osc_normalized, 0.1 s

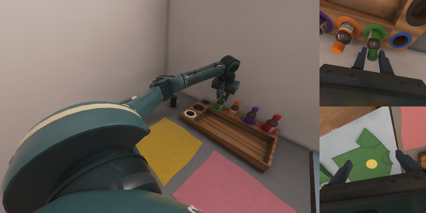R 320 -267 261, 0 0 -100, 0 100 0, 110. L 660 307 115, 40 4 -92, -14 99 -1, 31. Base. Camera 78 73 424, 45 68 -58, 83 -56 0

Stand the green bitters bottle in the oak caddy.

[0.000, 0.000, 0.000, 0.000, 0.000, 0.000, -1.00, -0.017, 0.019, 0.063, -0.003, 0.003, 0.014, -0.21, 0.000, 0.000, 0.000]
